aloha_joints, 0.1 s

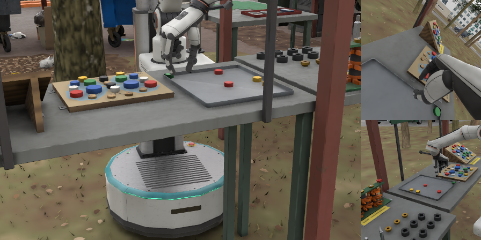R joints -2 19 93 -63 77 74, 661 -111 76, 0 -1 -100, 23 -97 1, 21, tips 22 37 177, 22 97 178, 9 62 105, -14 57 93, -30 56 84. Torso joints 397. Camera 2175 -516 483, -90 24 -35, 26 97 -1
[-0.031, 0.340, 1.626, -1.098, 1.346, 1.295, 0.16, 0.022, 0.037, 0.177, 0.022, 0.097, 0.178, 0.009, 0.062, 0.105, -0.014, 0.057, 0.093, -0.030, 0.056, 0.084, 0.397]

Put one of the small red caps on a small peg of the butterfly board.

[-0.116, 0.359, 1.597, -1.103, 1.407, 1.317, 0.16, 0.022, 0.037, 0.177, 0.022, 0.096, 0.178, 0.009, 0.062, 0.106, -0.014, 0.057, 0.094, -0.030, 0.056, 0.084, 0.397]
